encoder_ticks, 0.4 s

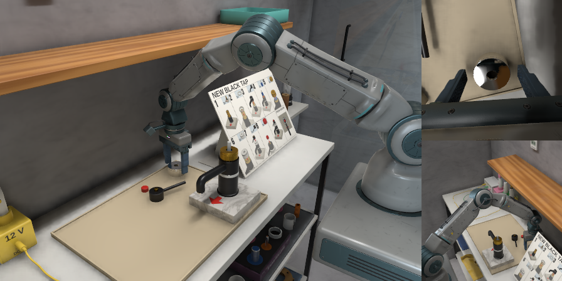R joints -22 58 -27 77 29 51 91, 674 68 841, 0 0 -100, 97 -22 0, 79. Torso joints 538. Base. Camera 38 789 1378, 52 -74 -43, -82 -57 0
1798,2712,1745,2928,2380,2628,3082,79,538,0,0,2048

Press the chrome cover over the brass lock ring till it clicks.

1801,2726,1751,2926,2385,2615,3079,79,538,0,0,2048
